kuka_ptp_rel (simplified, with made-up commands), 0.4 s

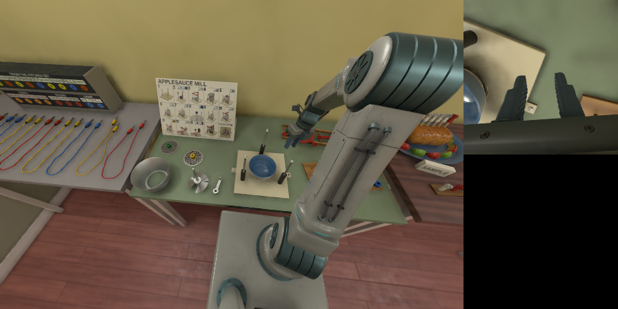R joints 15 22 4 114 7 50 -43, 484 -60 91, -7 14 -99, 44 -89 -16, 31. Torso joints 450. Base. Camera -4 159 651, 58 7 -81, 12 -99 0

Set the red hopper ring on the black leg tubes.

PTP_REL {A1 1.51, A2 9.95, A3 -3.21, A4 -15.50, A5 -2.11, A6 2.90, A7 1.92}
